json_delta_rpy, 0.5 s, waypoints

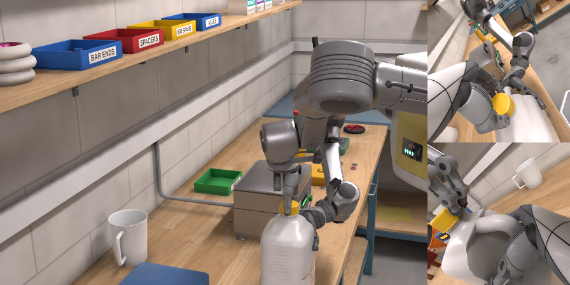R 321 -252 158, 66 69 -30, 68 -72 -13, 104, tips 8 -15 130, 26 119 132, 7 115 134, -11 118 129. L 325 -246 270, 0 1 -100, 57 82 0, 38, tips 14 -22 134, 26 -77 135, 7 -77 135, -11 -47 60. Camera 1002 866 853, -38 -87 -31, -91 41 -3

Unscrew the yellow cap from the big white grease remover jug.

{"right": {"position": {"x": 0.3, "y": -0.3, "z": -0.3}, "rotation": {"roll": 0.4, "pitch": 0.3, "yaw": -0.1}, "grip": 0.97, "thumb": {"thumb_x": -6.0, "thumb_y": 24.4, "thumb_z": 2.1}, "index": {"index_x": -2.0, "index_y": -32.0, "index_z": 7.0}, "middle": {"middle_x": 0.0, "middle_y": -12.8, "middle_z": 0.9}, "ring": {"ring_x": -0.8, "ring_y": -14.9, "ring_z": 4.0}}, "left": {"position": {"x": -0.2, "y": 1.2, "z": 0.2}, "rotation": {"roll": 0.1, "pitch": -0.1, "yaw": -0.1}, "grip": 0.41, "thumb": {"thumb_x": 0.0, "thumb_y": 1.0, "thumb_z": 0.0}, "index": {"index_x": 0.0, "index_y": -2.9, "index_z": 0.1}, "middle": {"middle_x": -0.2, "middle_y": -1.2, "middle_z": 0.3}, "ring": {"ring_x": 0.0, "ring_y": 1.0, "ring_z": 0.0}}}
